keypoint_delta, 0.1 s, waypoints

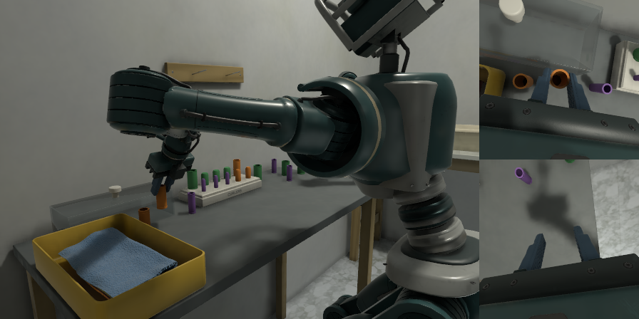R 345 162 1210, -18 97 17, 69 0 73, 47. L -218 245 839, -41 83 39, 68 0 73, 27. Base. Camera 345, 0 20 98, 100 2 0

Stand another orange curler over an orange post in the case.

R501500499499499501499499501 L500469508496499499503499505 B500500500
